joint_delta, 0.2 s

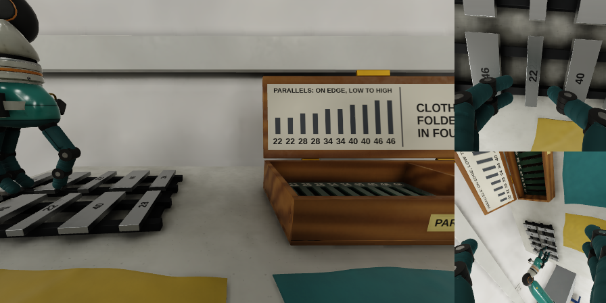R joints 103 103 -4 135 130 -96 -98, 263 -216 409, 60 29 -74, -80 15 -59, 126, tips 0 -75 146, 12 74 147, -12 74 147. L joints 94 81 -74 105 -84 83 -39, 482 301 74, 1 0 -100, 8 -100 0, 42, tips 0 30 145, 12 -29 146, -12 -29 146. Torso joints 441. Base. Head 0 12. Camera 197 0 183, 98 0 -21, 0 -100 0

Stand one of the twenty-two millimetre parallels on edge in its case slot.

R559415418458458492461500 L500499500498500500499501t500500499i500500500m500500500 B500500500 E501500
